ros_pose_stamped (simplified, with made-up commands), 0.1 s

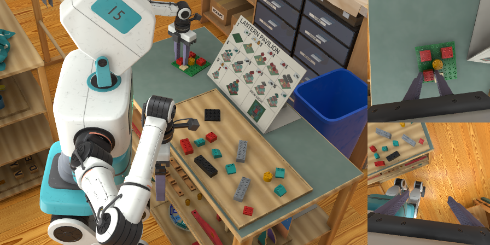R 240 -260 1063, 0 0 -100, 0 -100 0, 128. L 324 650 770, 0 1 -100, 70 -71 0, 39. Base. Camera 251 -1136 2146, 4 71 -70, 100 -2 3
right_pose: {position: {x: 0.2395, y: -0.2599, z: 1.0630}, orientation: {x: -1.000, y: 0.000, z: 0.000, w: 0.000}}
right_gripper: {position: 0.1280}
left_pose: {position: {x: 0.3240, y: 0.6502, z: 0.7700}, orientation: {x: -0.925, y: -0.381, z: -0.003, w: 0.002}}
left_gripper: {position: 0.0393}
base: {forward: 0.0000, left: 0.0000, turn_left: 0.000}

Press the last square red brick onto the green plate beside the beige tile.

right_pose: {position: {x: 0.2396, y: -0.2599, z: 1.0629}, orientation: {x: -1.000, y: 0.000, z: 0.000, w: 0.000}}
left_pose: {position: {x: 0.3240, y: 0.6502, z: 0.7740}, orientation: {x: -0.925, y: -0.380, z: -0.003, w: 0.002}}
left_gripper: {position: 0.0453}
